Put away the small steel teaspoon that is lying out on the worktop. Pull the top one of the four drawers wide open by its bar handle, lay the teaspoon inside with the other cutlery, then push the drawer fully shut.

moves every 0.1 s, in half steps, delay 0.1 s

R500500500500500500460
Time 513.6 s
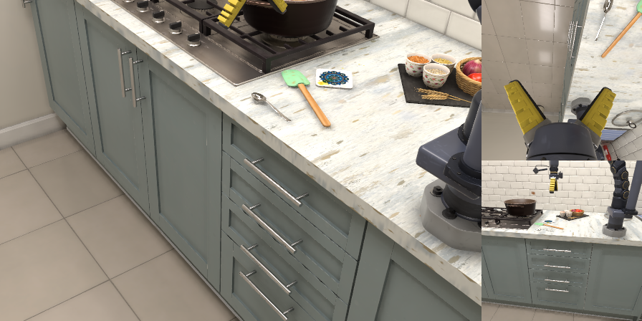C536 R507607505501600499580500560088e545535484

R502518494504500498460
R507548482510498499460
R511576471516496497460
R514592465520496495500
R516602463522496495500
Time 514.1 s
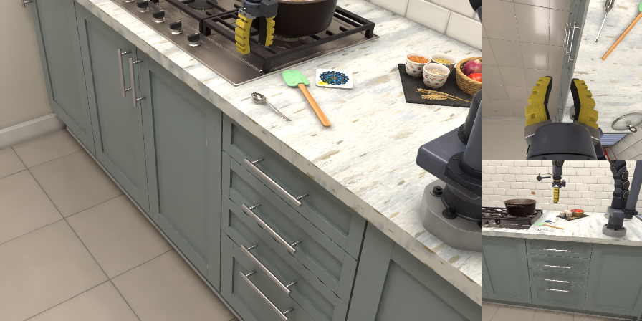C536 R509621499503599510579491561027e540540476

R516604461524496495500
R516604461524496495500
R518606461522496495500
R516604463522496495500
R520606467522496495500
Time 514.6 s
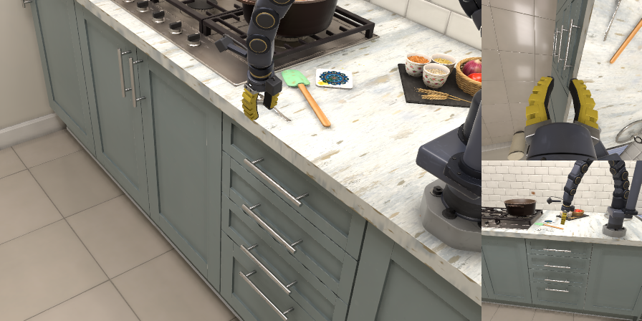C536 R514650490508594532575473560026e530561457

R521602475520496497500
R525602485518496495500
R526598495518496497500
R532596506516498497500e507602484
R533590516514498497500e510592508
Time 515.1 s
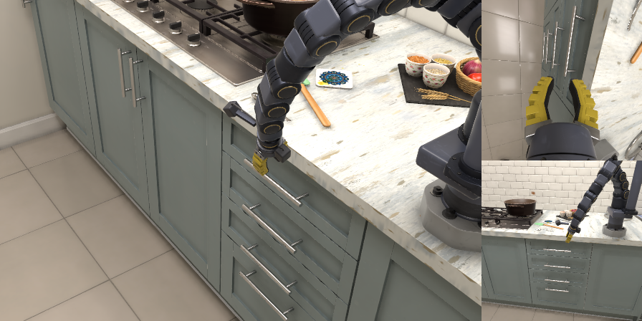C536 R521677487510586549572460556026e528590444

R533584522514498497500e507582526
R527570521510498499500e502566534
R521552521508500500500e498548534
R511530513504500500500e499528522
R504512504e499512510
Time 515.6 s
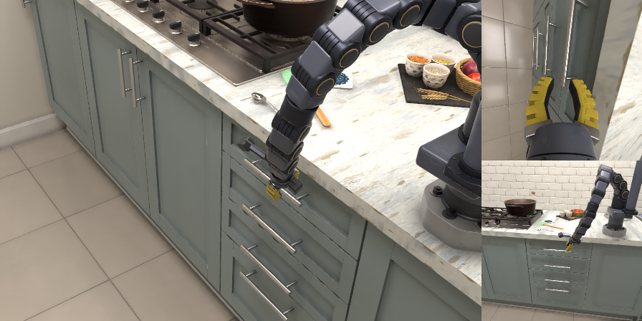C536 R527693492511581557570453553026e529606452

R500502502e500502502
hold
hold
R500502502
R503512514
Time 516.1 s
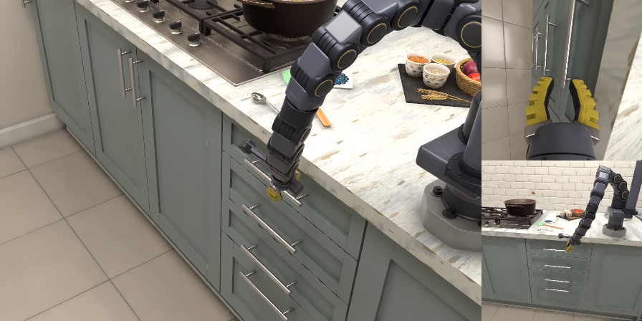C536 R527694492511581557570453554026e529606452

R507524528
R510530535
R510532533
R507532528e496528546
R503530526500500502500e492528540
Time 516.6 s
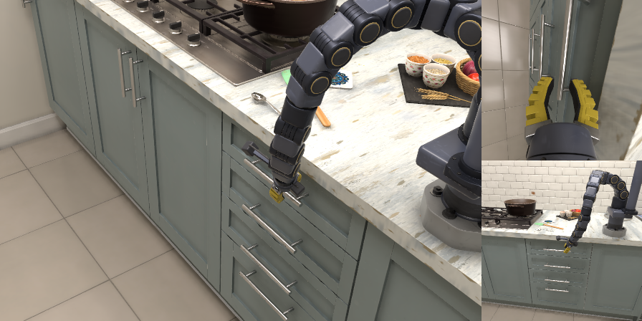C536 R529701500511581557570453554026e529613465

R503528522e494526536
R503524518e496522530
R501514510
hold
hold
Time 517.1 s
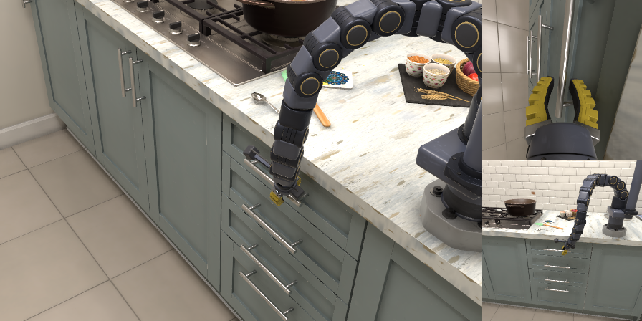C536 R530706504511581557570453554026e528617471

hold
R500500500500500500473
hold
hold
hold
R490502494
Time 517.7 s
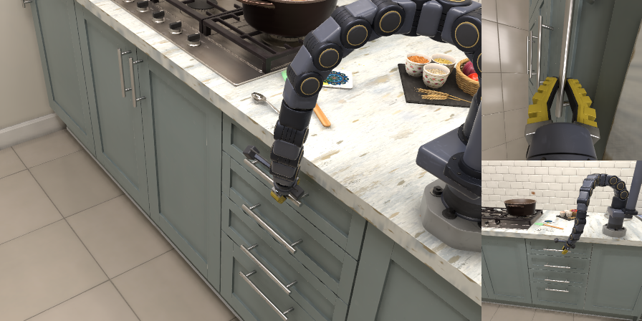C536 R530706504511581557570453554008e528617471

R473504479e477504483
R450504461e467502470
R431504446496496506500
R421502440494496508500
R425502442494498508500
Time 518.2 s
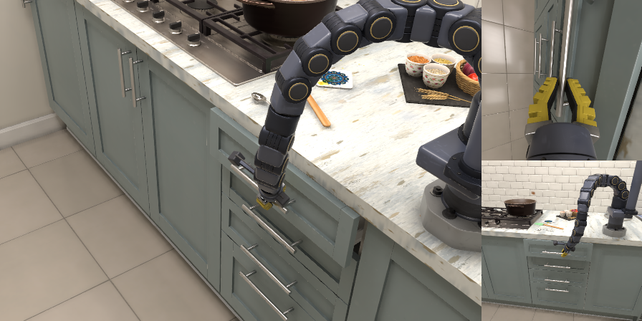C536 R518706495510582556571455554007e522617465

R421502440492498510500
R421502440492498510500
R419502440491500512500
R421502440491500512500
R423502442491498512500e481516475
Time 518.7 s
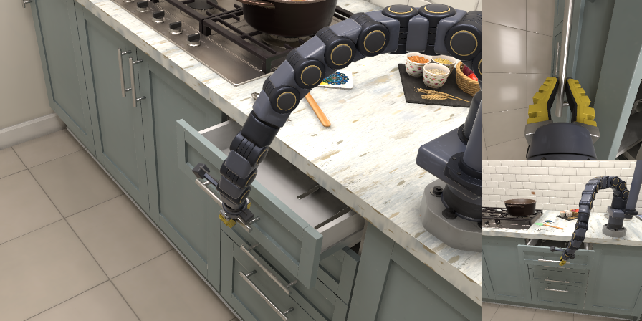C536 R499706480503586551575464556007e517619459

R421502440491498512500e474514463
R421500440492498510500e470514454
R421500440492498510500e473516449
R423500440491498512500e479522449
R425500442493498512500e484530453
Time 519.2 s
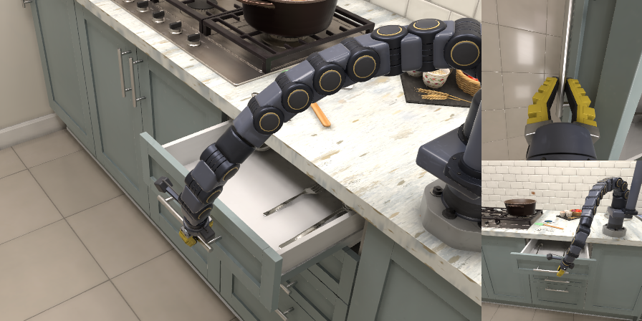C536 R479707465496589545577474558007e510624447

R434500451494498510500e492532460
R448498461494498508500e498532468
R469498478e501522480
R485498489
hold
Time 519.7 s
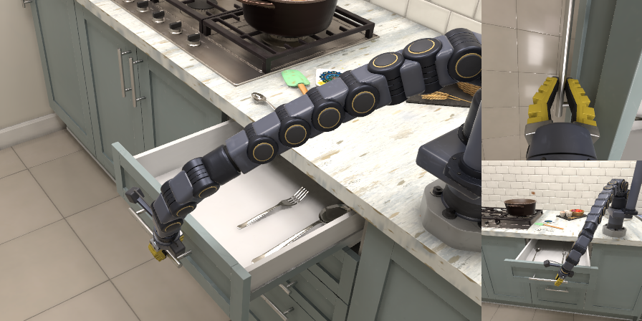C536 R468707457491591542578480559007e509630440

hold
R496500500500500502519
hold
hold
hold
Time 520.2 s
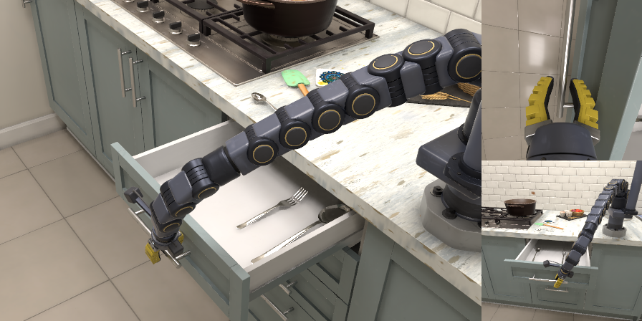C536 R467707457490590542578481559027e509631440

hold
hold
R503476488
R503450476
R503426476496500500500
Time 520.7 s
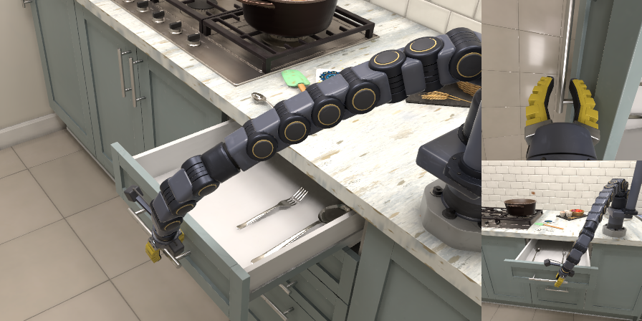C536 R468702454490590542578481559027e508624438

R505414486492500498500
R504402498490502496500
R506396504488502495500
R511394517486502495500
R517402529484504493500
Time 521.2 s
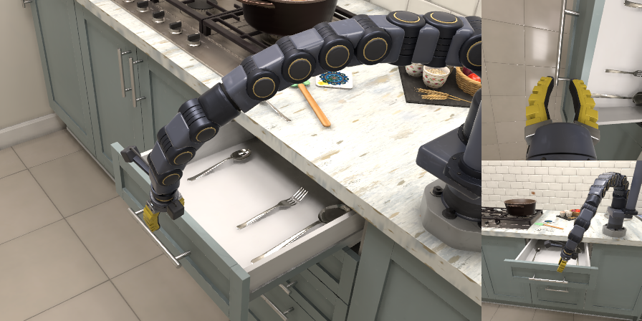C536 R470676454493594533578485560027e508595441

R526416549482504493500
R537436568482502493500
R546458582484502493500
R550478589486500493500
R551492593486500493500
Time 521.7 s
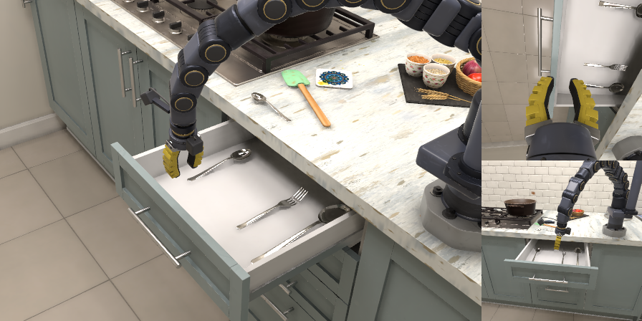C536 R480661472498598518579490561027e513575459

R549496593488502495500
R551498593488502495500
R551496593488502493500
R551498593488500493500
R551498593488500493500
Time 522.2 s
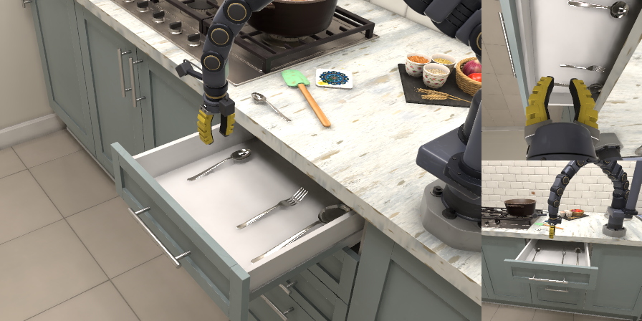C536 R494660496503600506579494561027e521572483

R553498593488502493500
R554498591488502493500
R551498593488500495500
R549498593490500496500
R554498591488502493500
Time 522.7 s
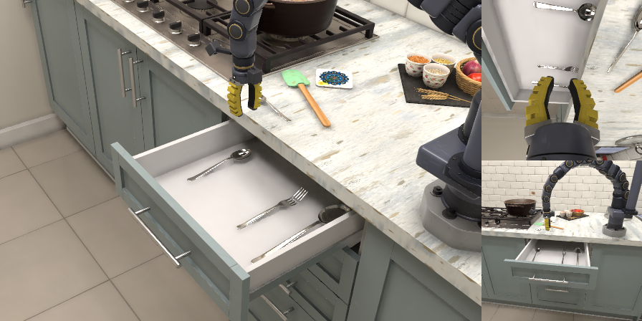C536 R508659521508600495579497561027e532573505

R552498591488502493500
R548498587490500496500
R546498580490500496500e522534545
R537498562492500496500
R526498543494500498500
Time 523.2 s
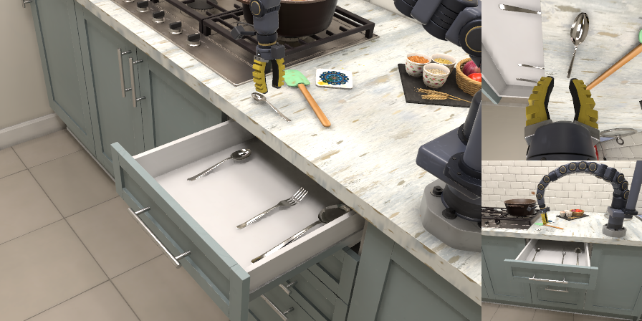C536 R521658543512598485580500561027e539581519

R513502521
R502500506
hold
hold
R494520506
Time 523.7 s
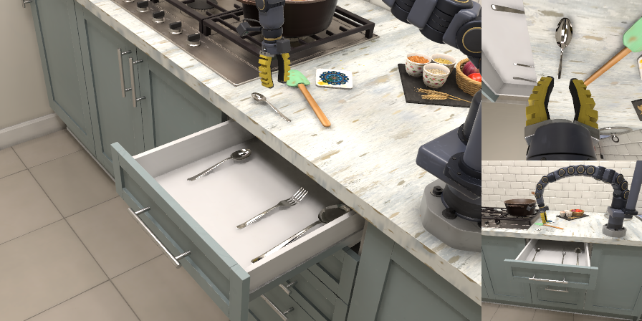C536 R522659545512598483579500561027e539582521

R487540511
R487552511
R488550509
R492546506500498500500
R494536504
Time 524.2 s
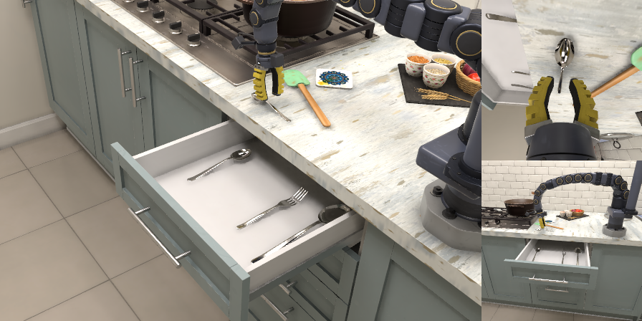C536 R519670548513598483579500561027e536596522

R498530502
R500524500
R500514500
hold
hold
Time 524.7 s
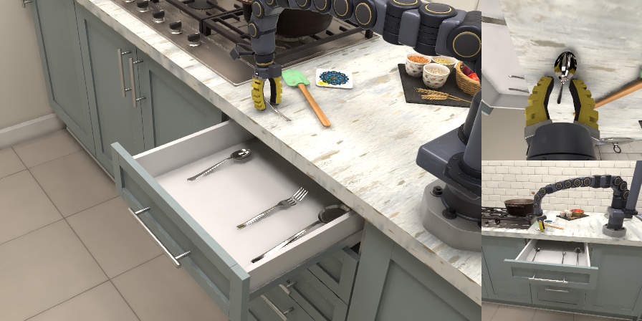C536 R519675548513598483579500561027e535600523

R500500500500500500490
R500496502500500500490
R500496502502500500490
R500498500502500500480
R500500498500500500500
hold
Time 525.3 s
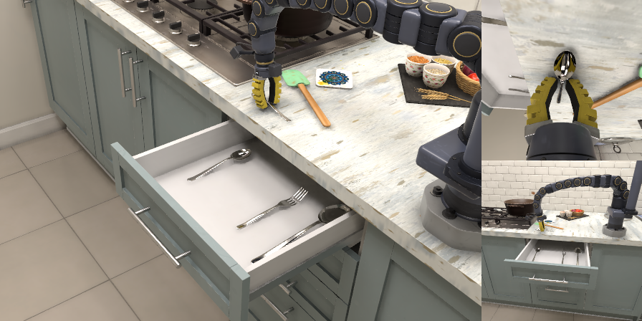C536 R519674548513598484579500561003e535599522

hold
hold
R500486500
R500468498
R496456498
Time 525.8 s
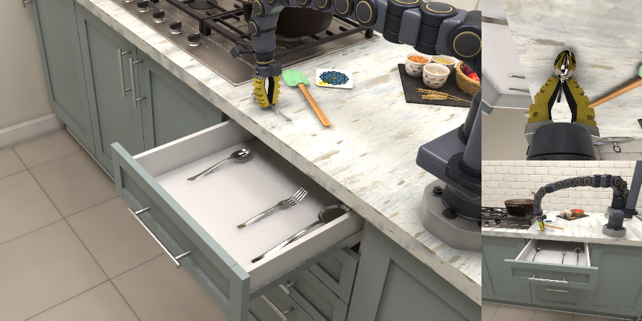C536 R519672548512598484579500561001e536596522

R494454496
R492458496
R494468496
R496486496
hold
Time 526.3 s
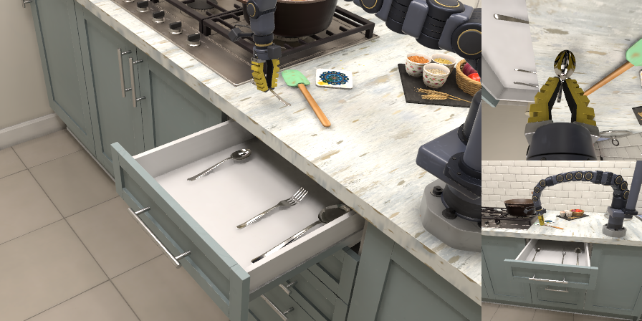C536 R517662547512598484579500561001e535589521

hold
hold
R491500484500516500500
R480500463500534500500
R471500446500546500500
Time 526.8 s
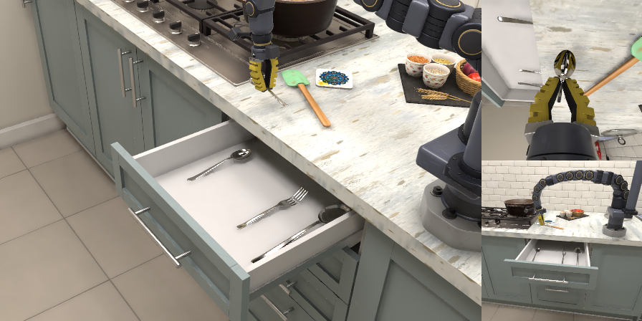C536 R515662543511598482586500551001e535588519

R465498438500552500500
R461498438500554502500
R463500436498556502500
R463500438500556502500e492488460
R465502436500556500500
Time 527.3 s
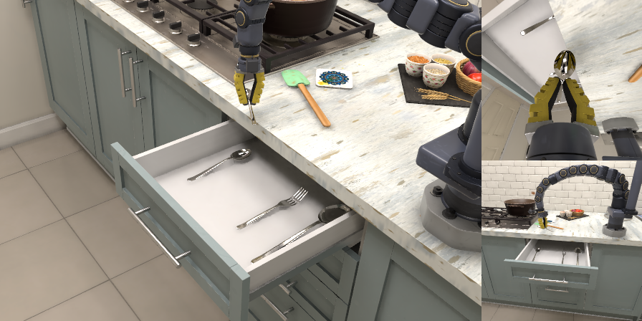C536 R505662526500598479600500503001e532583510

R467514440500556500500
R471526448500556500500
R476548457500556502500
R480568463498554502500
R487584477500550502500
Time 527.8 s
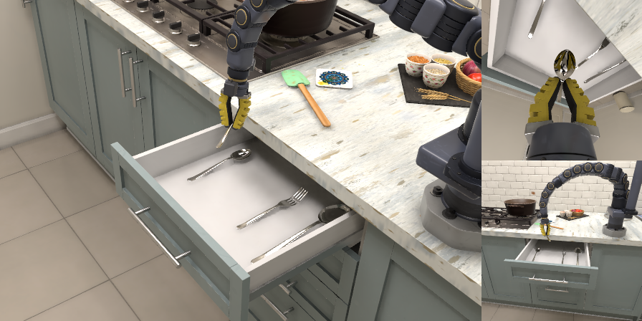C536 R498672513490598481589500454001e529588501

R493594488500544500500
R496598496500538500500
R500596500502534502500
R502592500502530502500
R500586500500524502500
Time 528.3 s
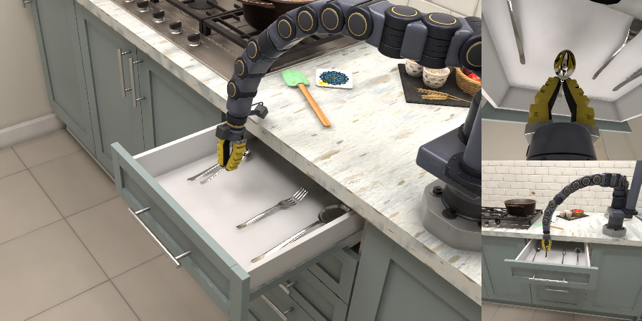C536 R497698511485598486567500426001e525610498

R500570500500516502500
R500552498500508500500
R498534500
R500528500e500522508
R500514500
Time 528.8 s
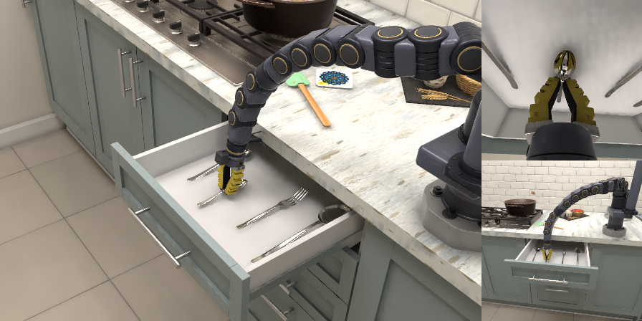C536 R497711511484598488561500420001e524622498

R500504500
hold
hold
R500502500500500500514
hold
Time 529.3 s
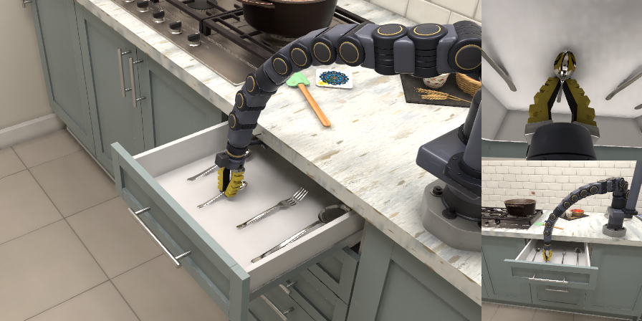C536 R497712511483598487560500420002e524622498

hold
hold
hold
hold
R498472498
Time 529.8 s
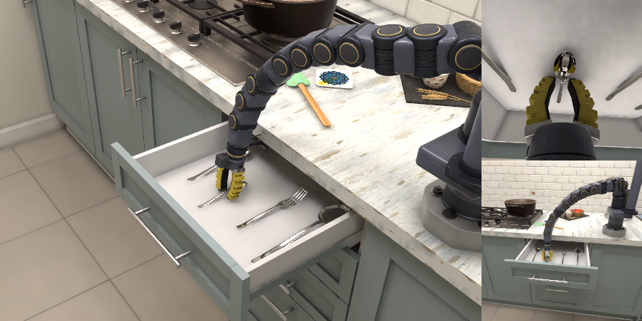C536 R497712511484598487561500420022e524623498

R494442494
R485422483504500500500
R476416467508502498500
R466414452510502497500
R461420438510500497500
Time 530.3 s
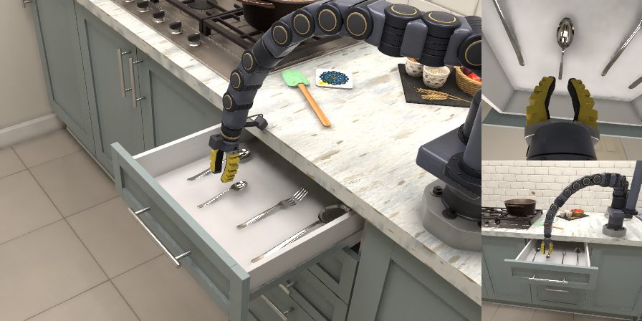C536 R492692505484598492560503420022e522603493

R453430430512502499500
R450442421512502499500
R448460413512502497500
R445474407512502499500
R445486403512500501500
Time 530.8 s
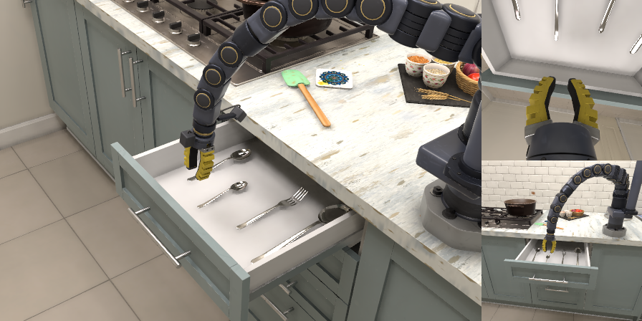C536 R478679483486599504559512420022e515591472

R445494403512500501500
R445500403512502499500
R447508405512502499500
R450520411512500501500
R460540422510500501500
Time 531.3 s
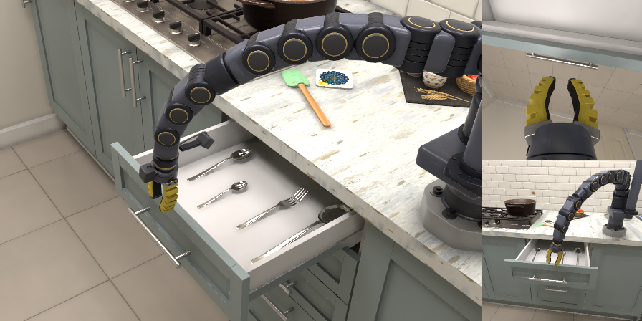C536 R464680458487598515559520422022e508600446

R479560447508500500500
R495576474
R504580492502500500500
R504576498502500500500
R504564500
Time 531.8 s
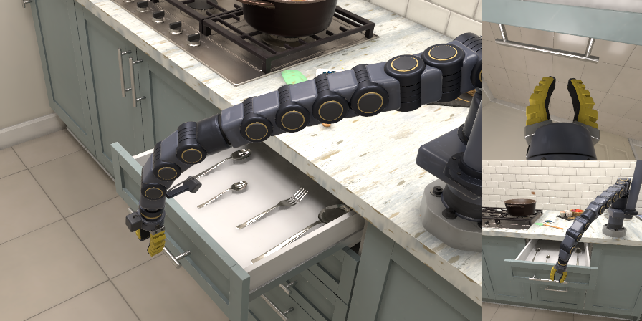C536 R461699451487597520559524423022e508623439

R506548502502500500500e503544512
R512528509502500498500e497510514
R521512519504500496500
R535504530504500494500
R548502538504500490500
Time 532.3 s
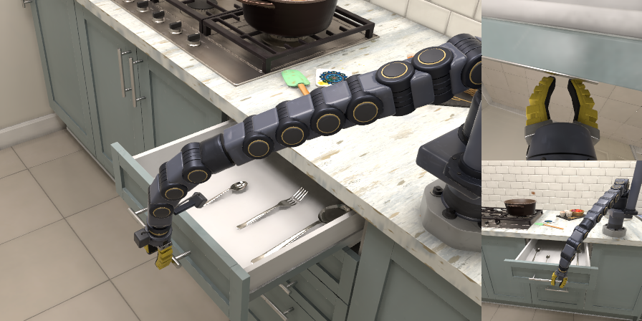C536 R466706454489597522559524423021e508626441

R567502559505502484500
R579500570503502484500
R584500576501502482500
R584500578501500482500
R584500578501500482500
